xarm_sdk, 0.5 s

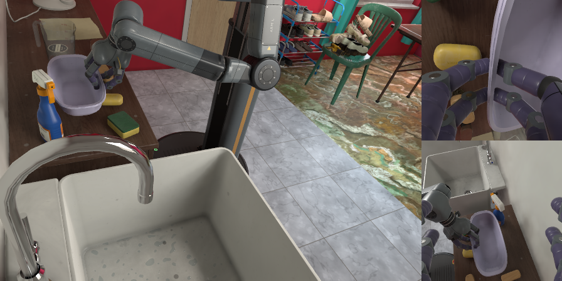R 620 23 516, 14 78 -61, 98 -21 -5, 151, tips 22 -87 176, 22 87 176, -22 87 176, -22 -87 176. L 519 122 108, 27 -33 -91, 96 4 27, 0, tips 22 8 174, 22 -8 175, -22 -8 175, -22 8 175. Camera 672 1078 699, -43 -64 -64, -89 42 18
right.set_servo_cartesian([620.4, 23.1, 515.7, -174.9, -52.6, 73.8])
right.set_gripper_position(850)
right.move_thumb(22.1, -87.4, 176.0)
right.move_index(22.1, 87.2, 176.1)
right.move_middle(-22.1, 87.2, 176.1)
right.move_ring(-22.1, -87.2, 176.1)
left.set_servo_cartesian([519.4, 121.5, 108.0, 163.2, 18.9, 86.8])
left.set_gripper_position(0)
left.move_thumb(22.0, 7.9, 174.3)
left.move_index(22.1, -8.0, 175.0)
left.move_middle(-22.1, -8.0, 175.1)
left.move_ring(-22.1, 7.9, 174.8)

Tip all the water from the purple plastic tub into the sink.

right.set_servo_cartesian([620.2, 23.3, 515.8, -175.0, -52.6, 73.8])
left.set_servo_cartesian([519.0, 121.7, 95.2, 162.7, 19.0, 86.7])
left.move_thumb(22.0, -10.3, 165.1)
left.move_index(22.1, 24.0, 155.0)
left.move_middle(-22.1, 24.0, 155.1)
left.move_ring(-22.1, -18.3, 161.6)
